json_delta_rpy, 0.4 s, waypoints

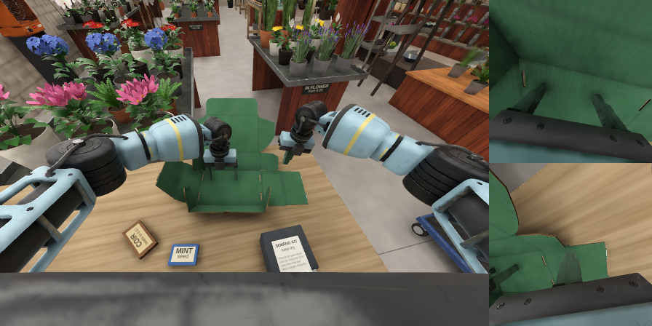R 588 -161 67, -1 17 -99, -1 -99 -17, 0. L 546 86 16, -16 0 -99, 0 -100 0, 90. Base. Head 0 50. Camera 170 0 548, 64 0 -76, 0 -100 0

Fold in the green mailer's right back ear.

{"right": {"position": {"x": 20.7, "y": 0.0, "z": -20.8}, "rotation": {"roll": -0.2, "pitch": -0.3, "yaw": 0.0}}, "left": {"position": {"x": -0.2, "y": 0.1, "z": -9.7}, "rotation": {"roll": -0.1, "pitch": 0.2, "yaw": 0.0}}, "base": {"forward": 0.0, "left": -0.1, "turn_left": 0.0}}
